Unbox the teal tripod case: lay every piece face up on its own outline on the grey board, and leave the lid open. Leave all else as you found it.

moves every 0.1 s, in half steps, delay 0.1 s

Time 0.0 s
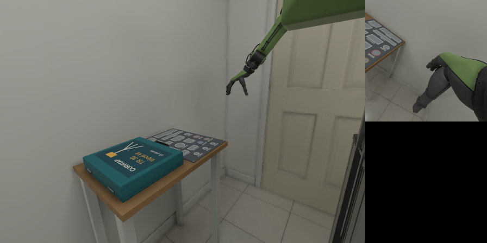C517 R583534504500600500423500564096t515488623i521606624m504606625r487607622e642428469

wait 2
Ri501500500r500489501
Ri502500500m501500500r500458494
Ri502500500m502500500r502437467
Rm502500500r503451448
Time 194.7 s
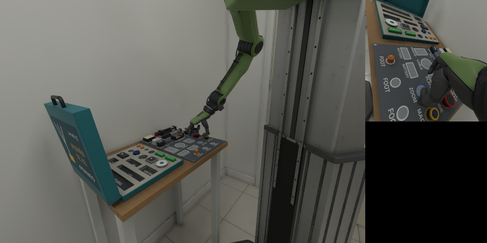C517 R519582454499600495400499496026t517518607i516576608m506544574r491540565e582473456

R518500606506500499500
R518500606507502498500
R517500605508504499500
R517500605509504502500
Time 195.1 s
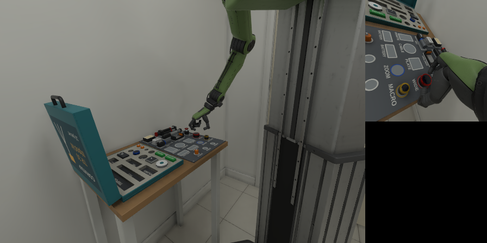C517 R523582477500600499400500497026t517518607i516576608m506544574r491540565e576469464

R518500603510506503500
R517500598513508503500
R514500582513508503500
R512500563512506501500
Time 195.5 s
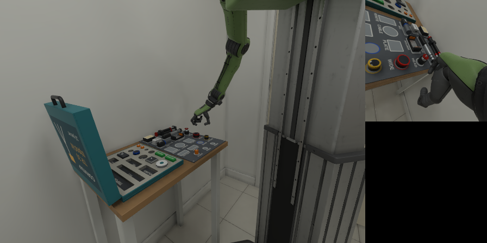C517 R526581499498600506400498501026t517518607i516576608m506544574r491540565e570471465

R507500536507504501500
hold
hold
hold
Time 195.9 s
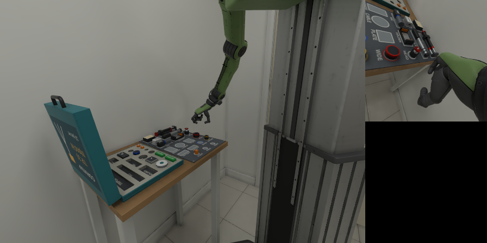C517 R528581505498599510400498504026t517518607i516576608m506544574r491540565e567474465

B500500502
B500500509
B500500520
B500500531
R496500499 B500500541
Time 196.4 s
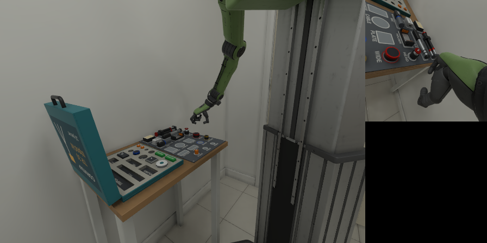C517 R524581504498599510400498501026t517518607i516576608m506544574r491540565e564474464

B500500550
B500500559
R499498499 B500500566
B500500572
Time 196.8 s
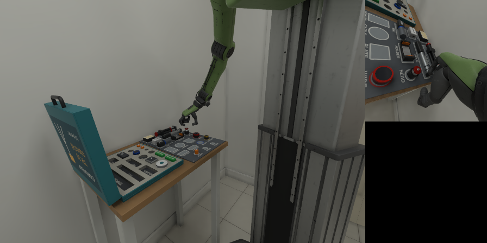C517 R504581497496599510401497487026t517518607i516576608m506544574r491540565e550474463

B500500576
B500500580
B500500582
B500500583
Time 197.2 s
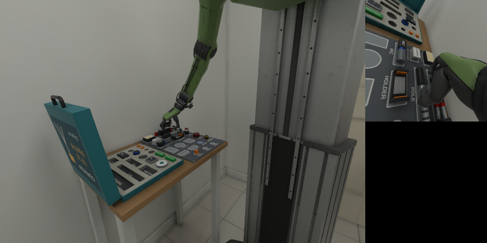C517 R475581480494599509406498466026t517518607i516576608m506544574r491540565e528474458

B500500581
B500500579
B500500576
B500500571
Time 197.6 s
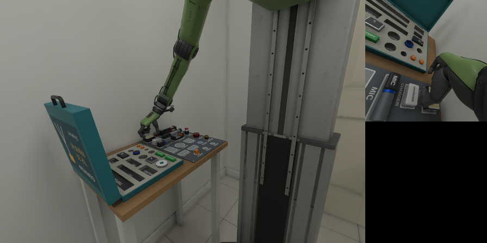C517 R450581455492599507417498444026t517518607i516576608m506544574r491540565e506474446

B500500564
B500500557
B500500548
B500500539
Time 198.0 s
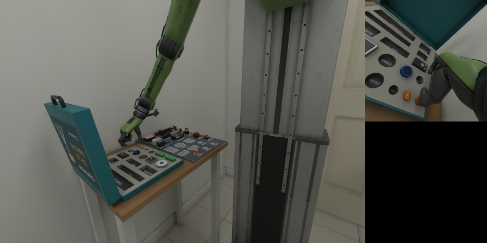C517 R434581431491599506429498429026t517518607i516576608m506544574r491540565e490474433

R502500502 B500500529
B500500519
hold
R500500502
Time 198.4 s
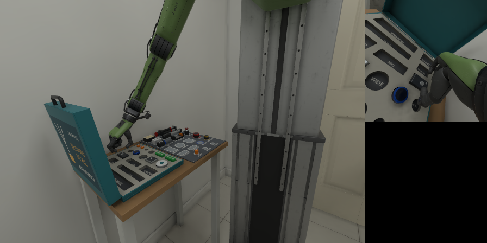C517 R428581419491599505436498423026t517518607i516576608m506544574r491540565e484474426

hold
hold
R500500500
hold
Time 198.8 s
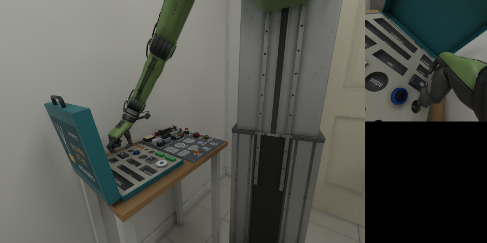C517 R428581419490599505436498423026t517518607i516576608m506544574r491540565e484474426

hold
R500508500502502502500
R500518500504504504500
R502524500504506504500
R502522498504504504500
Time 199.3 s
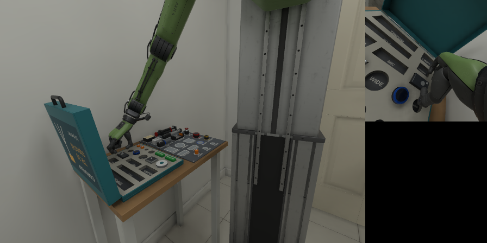C517 R428583419489599506435498424026t517518607i516576608m506544574r491540565e485476425

R502520498502504504500
R500516500502502504500
R500512500
R500508500502500502500
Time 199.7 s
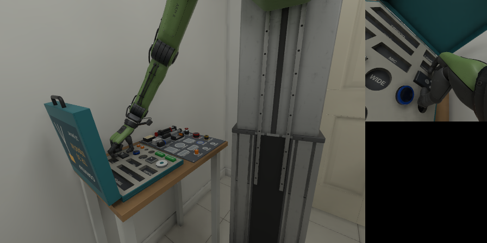C517 R428587419487599508433497426026t517518607i516576608m506544574r491540565e486480421

hold
hold
hold
Rt500505500i500495500
hold
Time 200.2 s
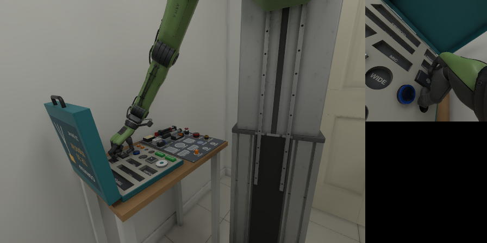C517 R428588419486599509433497426026t517518606i516576608m506544574r491540565e486481420

hold
Ri500501500
Ri500501500
Rt500499500i500499500
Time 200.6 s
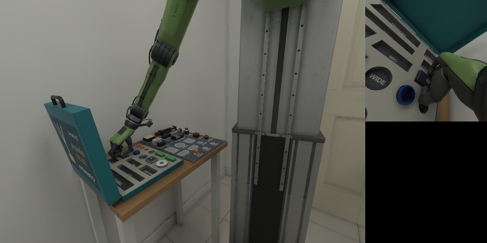C517 R428588419486599509433497426021t516522606i517572607m506544574r491540565e486481420

Rt500501499i500495499m500500499
Rt500504499i501491498m500500497r500500497
Rt501508498i502489497
Rt501508499i501492498m500500497r500500497
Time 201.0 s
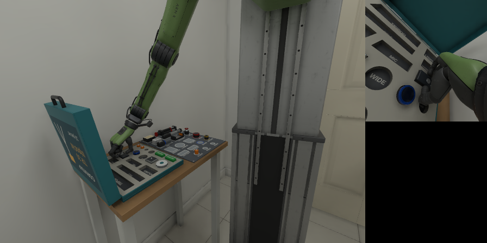C517 R428588419486599509433497426018t516523606i517569607m506544573r491540565e486481420

Rt501509498i501493498m500500497r500500497
Rm500500497
Ri501492497m500500497r500500497
Rm500500497r500500497
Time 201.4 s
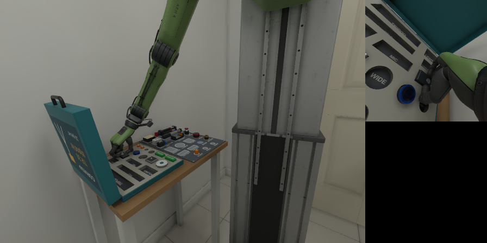C517 R428588420486599509433497426017t516524606i517568607m506544569r491540561e486481420

Rm500500497
Rm500500497r499501498
R498498498
R498494498498500498500m500501498r500501499
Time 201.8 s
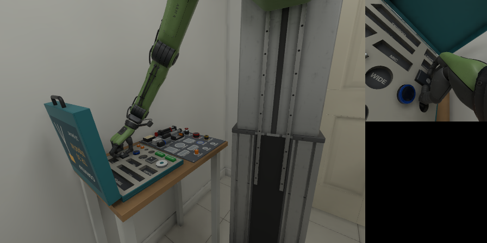C517 R428588420486599509433497426017t516524606i517568607m507544565r490540557e486481420

R500490500t500507497i501493497r500502499
R500482500498496496500t501504498i501495498
R502470500498490496500t500502499i500496499
R516466492496484494500i501496499
